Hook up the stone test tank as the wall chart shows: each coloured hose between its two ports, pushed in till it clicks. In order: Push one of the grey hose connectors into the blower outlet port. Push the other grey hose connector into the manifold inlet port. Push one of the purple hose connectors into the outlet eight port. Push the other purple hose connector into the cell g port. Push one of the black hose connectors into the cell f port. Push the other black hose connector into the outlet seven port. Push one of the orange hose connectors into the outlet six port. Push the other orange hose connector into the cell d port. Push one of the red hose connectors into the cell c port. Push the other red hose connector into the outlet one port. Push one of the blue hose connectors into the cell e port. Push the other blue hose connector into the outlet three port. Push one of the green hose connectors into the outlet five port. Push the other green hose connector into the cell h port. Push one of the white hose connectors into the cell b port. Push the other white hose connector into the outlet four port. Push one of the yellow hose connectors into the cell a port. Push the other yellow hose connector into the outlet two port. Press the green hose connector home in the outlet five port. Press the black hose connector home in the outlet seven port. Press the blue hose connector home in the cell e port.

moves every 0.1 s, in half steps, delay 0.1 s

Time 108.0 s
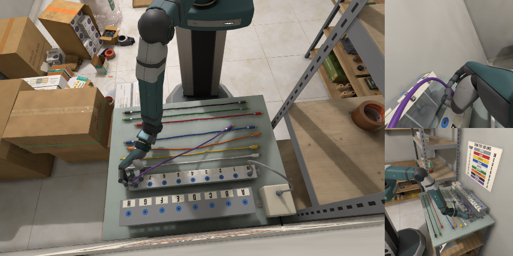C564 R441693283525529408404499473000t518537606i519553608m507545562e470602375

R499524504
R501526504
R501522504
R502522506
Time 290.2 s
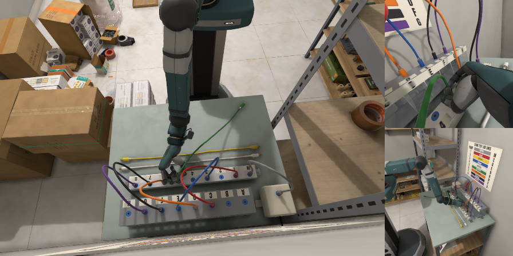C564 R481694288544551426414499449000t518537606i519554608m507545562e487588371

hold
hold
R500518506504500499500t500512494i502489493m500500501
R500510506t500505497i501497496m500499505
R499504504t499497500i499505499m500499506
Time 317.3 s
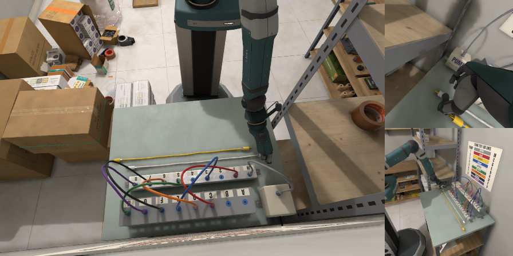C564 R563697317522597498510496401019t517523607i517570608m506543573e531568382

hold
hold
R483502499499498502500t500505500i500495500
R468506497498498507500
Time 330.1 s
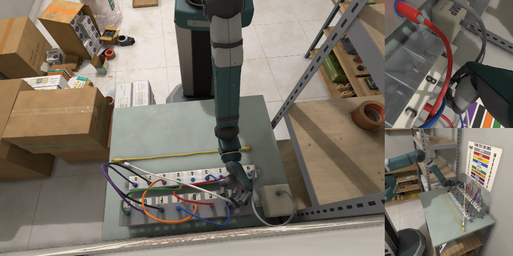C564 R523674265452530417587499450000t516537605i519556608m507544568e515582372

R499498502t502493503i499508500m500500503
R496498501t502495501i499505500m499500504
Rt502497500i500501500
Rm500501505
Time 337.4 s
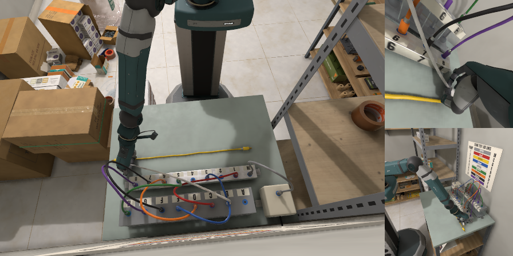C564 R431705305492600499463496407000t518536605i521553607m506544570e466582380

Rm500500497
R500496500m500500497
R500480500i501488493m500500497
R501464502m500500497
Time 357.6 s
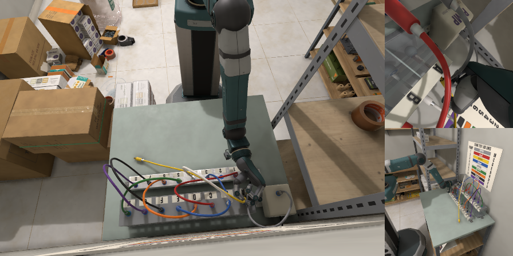C564 R534670266458503409591499458000t517537606i519554609m507545562e520590372

R499490502
Rt502511494i502488492
Rt501507496i501491494
Rt501506497i501493495
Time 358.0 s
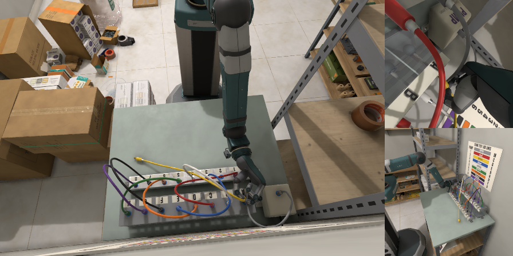C564 R534669267458503409591500458000t517537606i519553609m507545562e520588372

hold
hold
R502500493
R505500490
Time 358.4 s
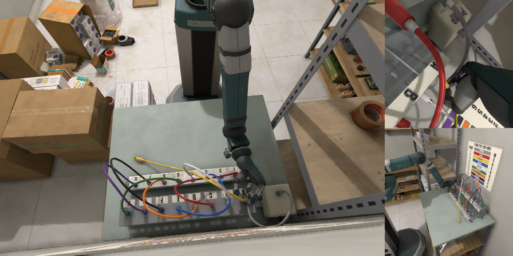C564 R534669267458503409591500458000t517536606i519554609m507545562e520588372

R504500493
hold
hold
hold
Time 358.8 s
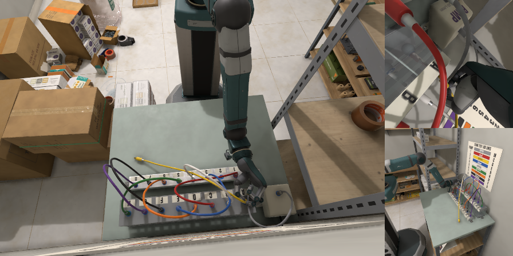C564 R534669266458503409591500458000t517536606i519554609m507545562e520589372

hold
R503498495
R505500490
R504506493
R504510499500500500500
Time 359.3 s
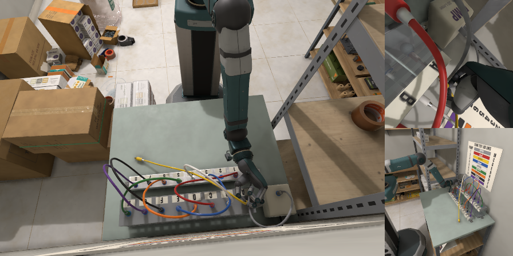C564 R535669264458503409591500458000t517536606i519554609m507545562e520590372

R503512503
R501510504
R501506502
Rt502508497i502491495
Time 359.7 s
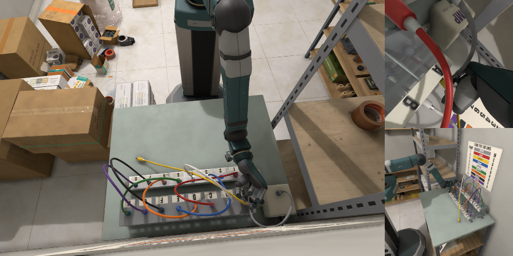C564 R535671265458503409591500458000t517536606i519554609m507545562e521591371

Rt502509496i502490494
Rt502510495i502489493
Rt502511494i501487491
Rt502513494i501486491
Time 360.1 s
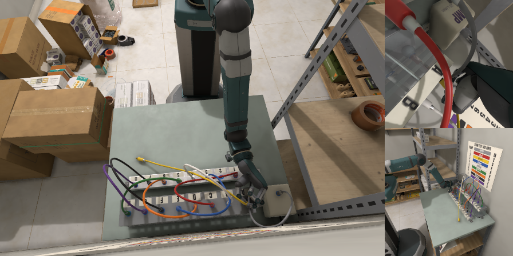C564 R535671264458503409591499458000t517537606i520554609m507545562e521591371

Rt502513493
hold
Ri502486490
R501506504506500498500
R504504505512500497500
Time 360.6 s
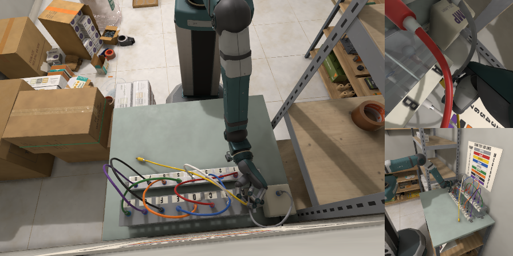C564 R535671264458503409591499458000t517537606i519553609m507545562e521591371

R504504507515500496500
R502504508515500494500
R502504506515500494500
R502506506515500494500
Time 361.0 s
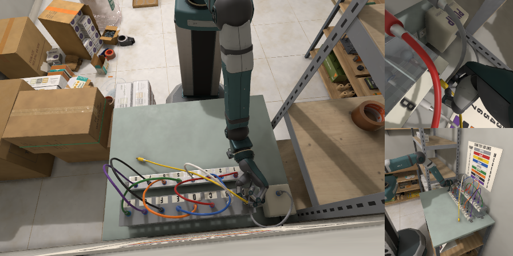C564 R536671266458513410591499458000t517537606i519553609m507545562e521586372

R502506508515500494500
R502506508515500494500
R501510504510500497500
R501514504
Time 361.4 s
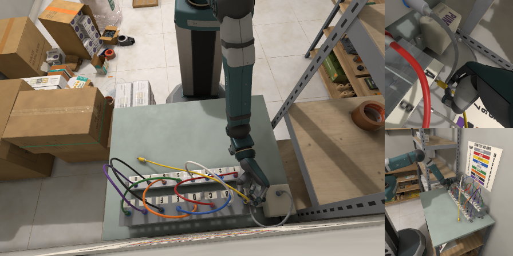C564 R537671266459523412590499457000t517537606i519554609m507545562e521583373

R499518504
R499520504
R498522507
R498526507
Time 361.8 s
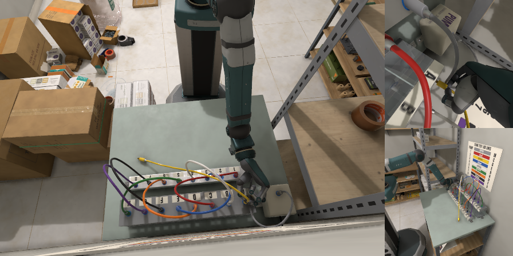C564 R537672266459523412590499457000t517537606i519554609m507545562e521584373

R500528506
R499528504
hold
hold
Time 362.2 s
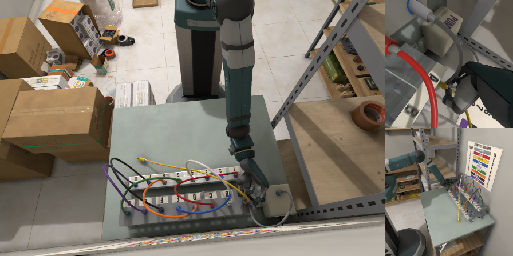C564 R537674267459523412590499457000t515537606i519554609m507545562e521585373

hold
hold
hold
R499514504t504511494i503488491m500499501
R499508502t503504497i501496495m500499505
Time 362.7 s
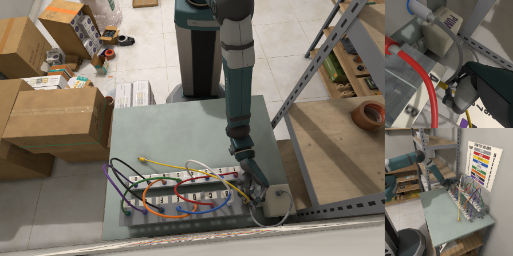C564 R537674267459524412590499457000t515537606i519554609m507545562e521585373

R499502502t503497501i500505498m500499506
R498498501t502494502i499508499m500499506
R498498501t502493502i499508499
R496498501t502495501i499505500m500500502
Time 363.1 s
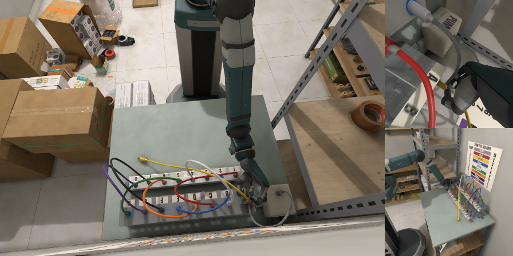C564 R537674267459525412590500457003t517533607i518560608m507544569e521584373

Rt501499500m500500502
R496498501500500500500t500501499m500500505
R498500499i500499500
R498500499m500500502
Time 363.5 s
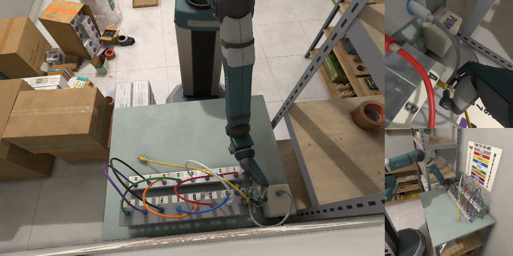C564 R536673267458525412590500457007t518531607i518563607m507543573e521583373

R499500502t500499500i500501500
R505494517i500501500
R510488533500498500500
R501484546500498500500
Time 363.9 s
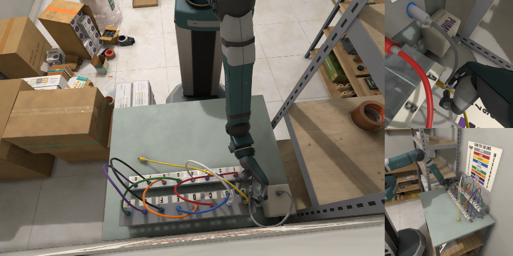C564 R537672271459525412591500458008t518531606i518563608m507543574e521580374

R488482553
R479482558
R476484559500502500500
R475486566502502499500
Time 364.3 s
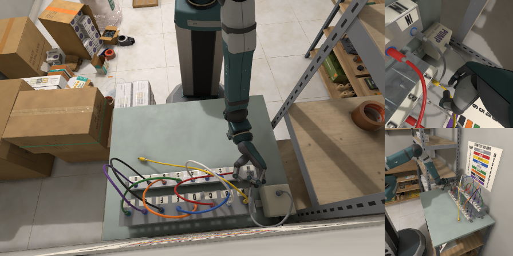C564 R535669281459525412591500458008t518530606i518563608m507543574e521574376

R479490571502500501500
R480490575502500501500
R480492575504500501500
R478492573
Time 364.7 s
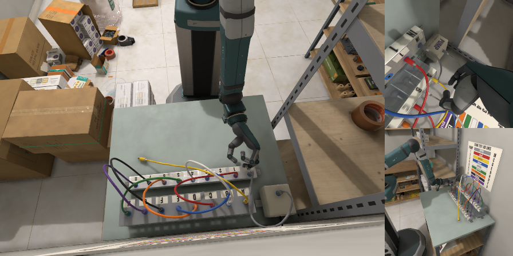C564 R531666297459526413591501458008t518530606i518563608m507543574e520565380

R473494572504502501500
R459496574510508493500
R445500576516514483500
R428504569521522473500
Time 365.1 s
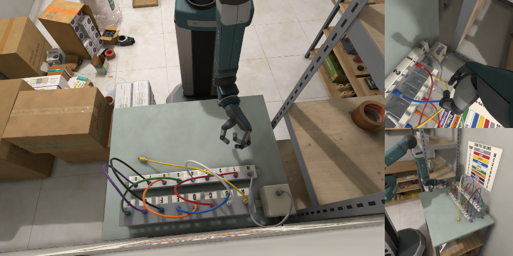C564 R525665313458533416589500455008t518530606i518563608m507543574e518558384

R415508558524528468500
R405512540524534468500
R403514524524536468500
R405512511522538467500
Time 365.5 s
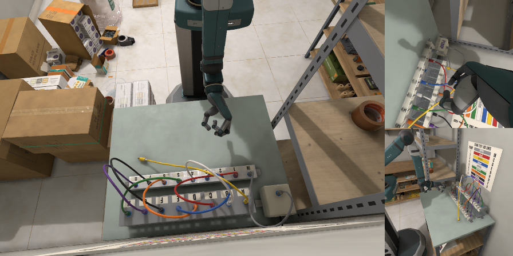C564 R507668325452556433577490437008t518530606i518563608m507543574e510551387

R409510504521540465500
R410512497519542465500
R408512493517542466500
R408512491515542466500
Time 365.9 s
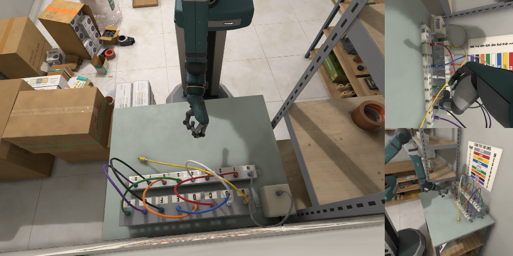C564 R489672326453577457551484416008t518530606i518563608m507543574e499547390

R407510490515544466500
R411510488515544466500
R414510485513542467500
R410512478512542469500
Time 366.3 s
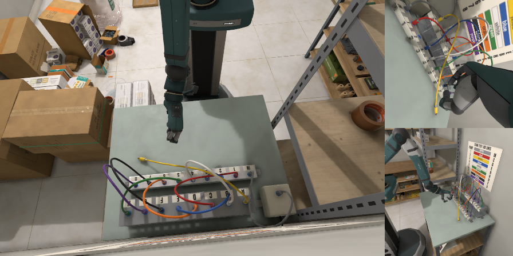C564 R471675325464591480517485403008t518530606i518563608m507543574e489547392

R404514470510544470500
R406520463509544468500
R419526457508542471500
R442542459505528480500
